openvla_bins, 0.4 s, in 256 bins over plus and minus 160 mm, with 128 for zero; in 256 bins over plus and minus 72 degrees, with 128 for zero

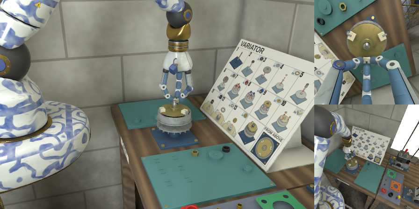R 63 -25 918, 0 92 39, -75 -26 61, 14, tips 0 -17 146, 15 8 146, -10 6 144. Base. Camera 1265, 0 -92 -40

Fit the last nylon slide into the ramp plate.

128 130 130 128 128 128 0 128 128 128 128 128 128 128 128 128 128 128 128
